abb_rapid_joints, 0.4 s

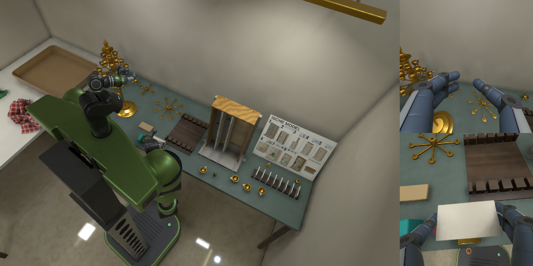R joints -56 -4 109 7 -54 121, 398 161 870, 60 8 -80, 17 -99 3, 94, tips 0 -55 145, 12 56 147, -12 56 146. L joints 49 11 141 70 -97 76, 501 438 1221, 91 25 -35, 26 -97 0, 24, tips 0 21 145, 12 -20 147, -12 -20 146. Torso joints 633. Base. Camera -175 -521 2276, 47 30 -83, 61 -79 6
T_ROB_R: MoveAbsJ [-56.4,-3.9,108.9,6.5,-54.3,121.3], vmax, fine, tool0;
T_ROB_R: g_MoveTo 93.8;
T_ROB_R: Set_thumb [0.0,-54.6,145.0];
T_ROB_R: Set_index [11.5,56.3,146.8];
T_ROB_R: Set_middle [-11.5,56.3,146.3];
T_ROB_L: MoveAbsJ [49.1,11.0,141.1,70.2,-97.1,75.9], vmax, fine, tool0;
T_ROB_L: g_MoveTo 23.9;
T_ROB_L: Set_thumb [0.0,20.7,145.1];
T_ROB_L: Set_index [11.5,-20.2,146.7];
T_ROB_L: Set_middle [-11.5,-20.3,146.4];
Set_torso [633.0];
Set_base [0.0,0.0,0.0];

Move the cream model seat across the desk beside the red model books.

T_ROB_R: MoveAbsJ [-56.4,-3.9,108.8,6.5,-54.2,121.3], vmax, fine, tool0;
T_ROB_R: g_MoveTo 100.4;
T_ROB_R: Set_thumb [0.0,-58.7,145.0];
T_ROB_R: Set_index [11.5,60.5,146.9];
T_ROB_R: Set_middle [-11.5,60.4,146.4];
T_ROB_L: g_MoveTo 24.1;
T_ROB_L: Set_thumb [0.0,20.8,145.1];
T_ROB_L: Set_index [11.5,-20.1,146.8];
T_ROB_L: Set_middle [-11.5,-20.3,146.6];
